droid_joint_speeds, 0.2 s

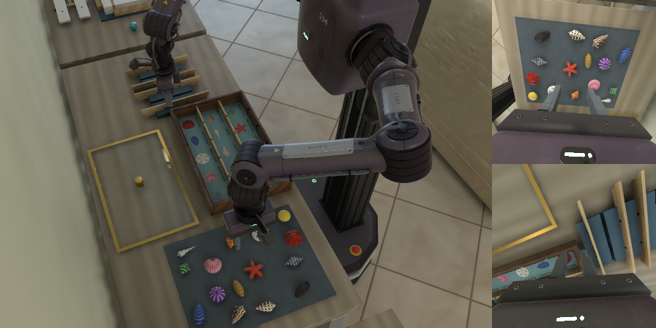R joints 104 42 -127 95 -61 8 -22, 497 -243 98, 0 0 -100, -27 -96 0, 26. L joints 117 62 -130 101 -72 9 36, 463 360 164, 0 0 -100, 100 0 0, 50. Torso joints 791. Base. Camera 687 898 1198, -23 -57 -79, -93 37 0

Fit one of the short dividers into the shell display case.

[-0.20, 0.05, 0.07, -0.63, -0.02, 0.14, -1.53, 0.77, 0.00, 0.01, 0.00, 0.01, 0.00, 0.00, 0.00, 0.54, 0.001, 0.000, 0.000, 0.00]
